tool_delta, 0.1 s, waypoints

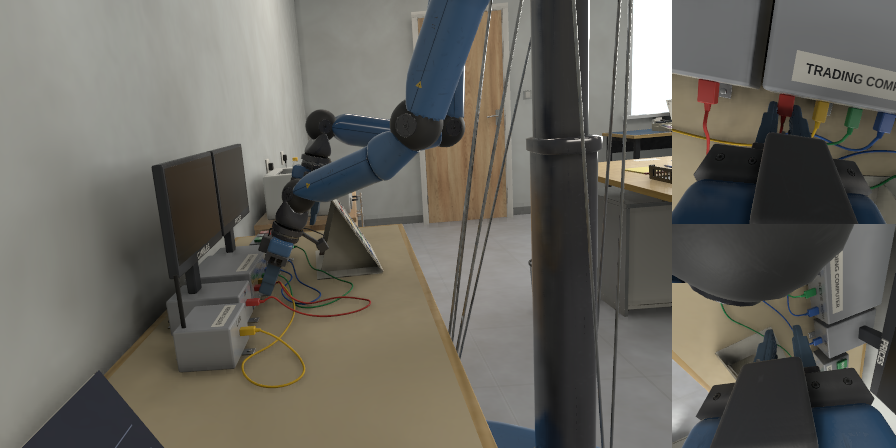R -95 237 1274, -26 96 -2, -96 -26 12, 26. L -191 369 1170, -42 91 1, 3 0 100, 20. Base. Camera 411, -2 20 98, 100 9 0

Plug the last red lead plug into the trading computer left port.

R500500500500500499500 L499501500500499501506 B500499500
